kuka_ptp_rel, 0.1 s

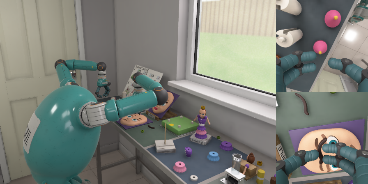R joints 119 41 -70 101 100 -95 -88, 447 5 76, -1 0 -100, -100 10 1, 5, tips 0 -14 130, 12 9 131, -12 8 131. L joints 90 118 -54 129 -67 87 -122, 349 379 95, -2 0 -100, -94 -35 2, 20, tips 0 19 130, 12 -18 131, -12 -18 131. Torso joints 386. Base. Camera -289 -1266 675, 48 83 -30, 86 -50 -1

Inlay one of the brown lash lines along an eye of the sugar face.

R: PTP_REL {A1 1.26, A2 -4.40, A3 -0.69, A4 -4.24, A5 -0.21, A6 0.35, A7 0.27}
R: GRIP(0.0)
L: PTP_REL {A1 -0.14, A2 -0.07, A3 -0.13, A4 0.00, A5 -0.12, A6 -0.14, A7 -0.02}
L: GRIP(19.2)
